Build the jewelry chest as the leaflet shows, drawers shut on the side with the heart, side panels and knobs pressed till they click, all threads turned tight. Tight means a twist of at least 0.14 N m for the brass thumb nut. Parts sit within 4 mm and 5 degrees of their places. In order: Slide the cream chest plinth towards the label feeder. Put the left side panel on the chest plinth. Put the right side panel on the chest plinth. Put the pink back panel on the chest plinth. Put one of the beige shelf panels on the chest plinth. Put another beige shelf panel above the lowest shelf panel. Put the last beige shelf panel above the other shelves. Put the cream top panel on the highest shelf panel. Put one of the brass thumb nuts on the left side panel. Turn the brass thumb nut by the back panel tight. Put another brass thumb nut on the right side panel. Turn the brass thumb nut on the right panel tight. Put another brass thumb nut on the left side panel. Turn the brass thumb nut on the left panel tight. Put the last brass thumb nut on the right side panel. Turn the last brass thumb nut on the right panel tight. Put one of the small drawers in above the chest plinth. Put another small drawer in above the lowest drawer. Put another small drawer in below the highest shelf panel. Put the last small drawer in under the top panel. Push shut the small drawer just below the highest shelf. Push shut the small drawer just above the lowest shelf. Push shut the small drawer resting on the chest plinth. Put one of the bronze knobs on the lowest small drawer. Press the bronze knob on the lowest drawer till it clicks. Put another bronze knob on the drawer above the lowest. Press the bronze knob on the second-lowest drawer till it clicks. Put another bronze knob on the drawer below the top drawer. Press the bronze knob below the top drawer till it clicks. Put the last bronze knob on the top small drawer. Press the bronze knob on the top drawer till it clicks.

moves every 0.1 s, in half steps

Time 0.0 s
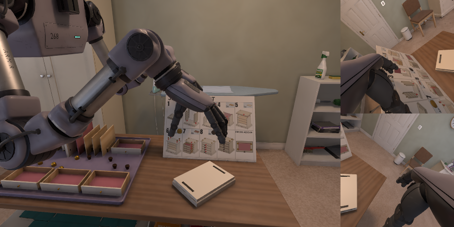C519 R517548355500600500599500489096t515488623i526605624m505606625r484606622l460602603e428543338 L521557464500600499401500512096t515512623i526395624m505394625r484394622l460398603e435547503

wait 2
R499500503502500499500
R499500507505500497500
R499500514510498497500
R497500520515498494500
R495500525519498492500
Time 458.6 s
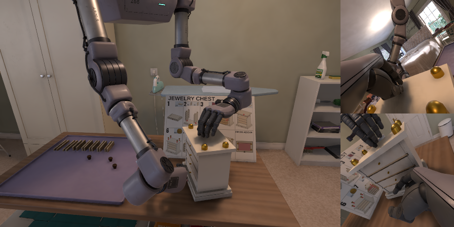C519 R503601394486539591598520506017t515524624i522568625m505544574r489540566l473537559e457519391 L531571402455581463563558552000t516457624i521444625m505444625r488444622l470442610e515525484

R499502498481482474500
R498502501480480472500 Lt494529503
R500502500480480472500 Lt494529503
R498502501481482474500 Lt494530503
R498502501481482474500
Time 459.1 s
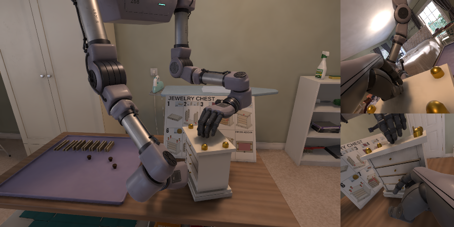C519 R503602394484558579598498522017t515524624i522568625m505544574r489540566l473537559e455520395 L530571402455581463563558552000t516458623i521444625m505444625r488444622l470442610e515525484

R498502501481480474500 Lt493531503
R498502501483480473500
R497504504483480473500
R497504504481480474500 Lt493531504
R499502503481480474500
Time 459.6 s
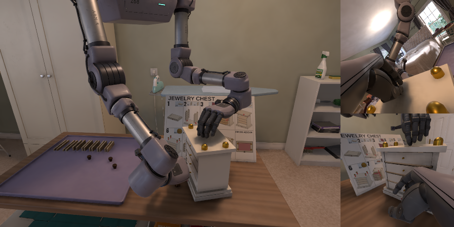C519 R502604394487575565589480542017t515524624i522568625m505544574r489540566l473537559e454521398 L530571401455581463563558552000t516459623i521444625m505444625r488444622l470442610e515525484

R498502501481480474500 Lt493532504
R496504502481480474500
R496504502483480473500
R496504502483480473500
R496504502481480474500 Lt493533503
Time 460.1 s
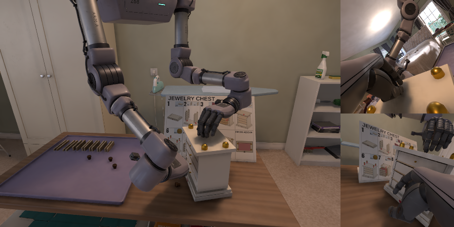C519 R502605393496587550573468561017t515524624i522568625m505544574r489540566l473537559e452523403 L530571401455581463563558552000t516459623i521444625m505444625r488444622l470442610e515525484

R496504502481478474500
R496506502481478474500
R498506501483478473500
R497504504483478473500
R496504505481478474500 Lt493534503
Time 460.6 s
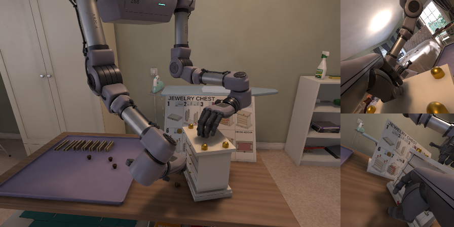C519 R502606393510593535550465579017t515524624i522568625m505544574r489540566l473537559e450524407 L530571401455581463563558552000t516459623i521444625m505444625r488444622l470442610e515525484

R495506503482478475500
R496506502484478475500 Lt493533504
R496506502484478475500
R495506503481478474500 Lt493532504
R496506500481478474500
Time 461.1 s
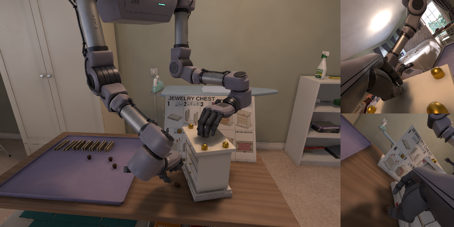C519 R501608393527593523525470592017t515524624i522568625m505544574r489540566l473537559e447525411 L530571401455581463563558552000t516459624i521444625m505444625r488444622l470442610e515525484

R496508502484478475500 Lt493533503
R496506502484476475500
R496506502482476475500
R496506502482476475500
R496508502484478475500 Lt493534502
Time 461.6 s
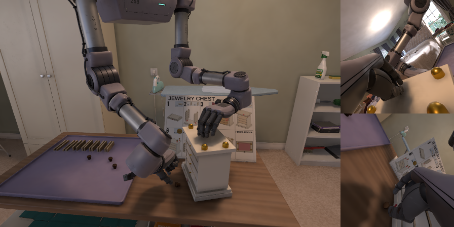C519 R501609393544588517498482598017t515524624i522568625m505544574r489540566l473537559e445525414 L530571401455581463563558552000t516459624i521444625m505444625r488444622l470442610e515525484

R503514501487482480500
R506518503490484485500
R509512504
R502506504498498496500 Lt493533504
hold
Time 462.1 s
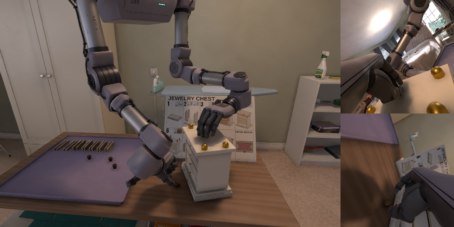C519 R502612393551585516488489599017t515524624i522568625m505544574r489540566l473537559e447525414 L530571401455581463563558552001t516460623i521444625m505444625r488444622l470442610e515525484

R498500501500500500500
R503502501
R508514502
R516524505
R519526506
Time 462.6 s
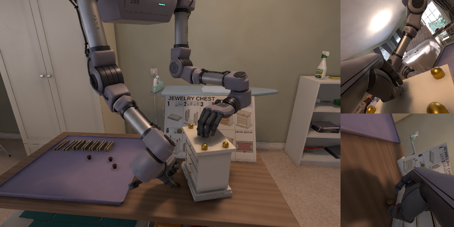C519 R504615394551585516488489599017t515524624i522568625m505544574r489540566l473537559e449525412 L530571401455581463563558552001t516460623i521444625m505444625r488444622l470442610e515525484

R514524506
R510520506
R509514504
hold
hold
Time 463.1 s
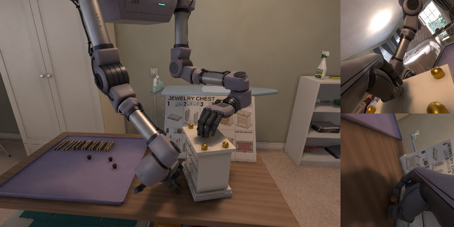C519 R506619395551585516488489599017t515524624i522568625m505544574r489540566l473537559e454523408 L530571401455581463563558552001t516460623i521444625m505444625r488444622l470442610e515525484

hold
Lt492533503
Rt500501500i500499500
Rt500504500i500496500
Rt500508500i499492500
Rt500510500i499490500
Rt500501500i500499500
Rt500504499i499495498m500500499r500500499l500500499
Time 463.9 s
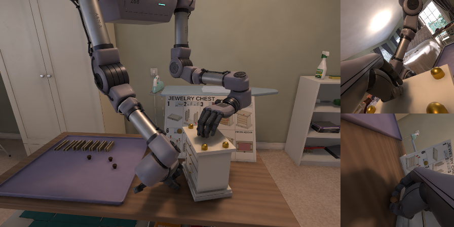C519 R506619395551585516488489599006t515531624i522561626m505544574r489540566l473537559e454523409 L530571401455581463563558552000t515460623i521444625m505444625r488444622l470442610e515525484

Rt501508497i499491496m500500497r500500497l500500497 Lt493533503
Rt501510497i499490496
Ri499491497m500500497r500500497l500500497
Rm500500497r500500497l500500498
Rt502509498m500500497l500500498 Lt493533504
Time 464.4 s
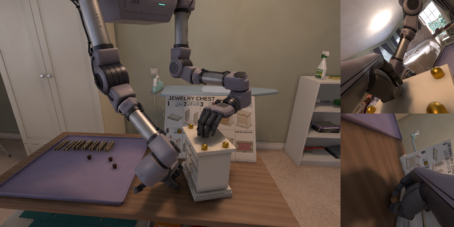C519 R506619395551585516488489599005t514532623i522560625m505544570r489540562l473537555e454523409 L530571401455581463563558552000t515459623i521444625m505444625r488444622l470442610e515525484

Rm500500497r500500497l500500498
hold
R500500500499500503500i499491497m500500497r500501497l500501498 Lt493533503
R498494501499506507500
R496484505497512511500m500500497r500501498
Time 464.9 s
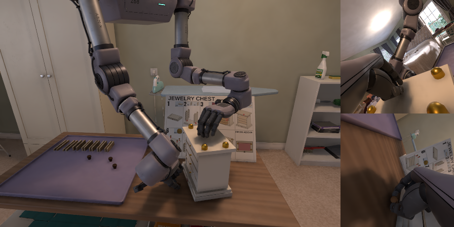C519 R506619394549586515489489599004t514532624i522560625m505544566r488541558l473538552e454523410 L530571401455581463563558552000t516459624i521444625m505444625r488444622l470442610e515525484

R492484506496520518500
R493488504494526523500m500501498r500501498l500501499
R494490501495528525500
R493490504497528524500
R493490504498528526500
